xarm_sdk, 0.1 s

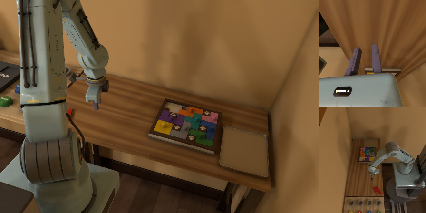R 444 90 75, 0 -1 -100, 97 23 0, 28. Base. Camera -249 -307 726, 74 16 -65, 28 -96 7
arm.set_servo_cartesian([443.7, 90.2, 75.1, -179.8, 0.3, 103.6])
arm.set_gripper_position(325)
base.move(0.0, 0.0, 0.0)

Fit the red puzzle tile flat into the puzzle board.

arm.set_servo_cartesian([422.1, 144.3, 73.5, -179.9, -0.2, 104.1])
base.move(0.0, 0.1, 0.0)
